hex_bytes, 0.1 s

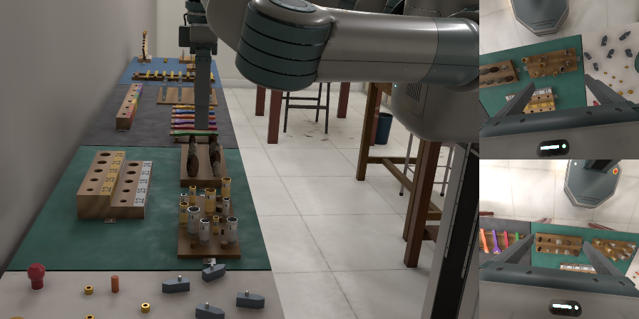R 43 242 1357, 0 100 0, 5 0 -100, 128. L -57 260 959, 0 100 0, 5 0 -100, 128. Base. Camera 522, 2 34 94, 100 -5 0

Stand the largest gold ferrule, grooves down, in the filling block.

8008008008008008000008008008008008008000008E26ED812
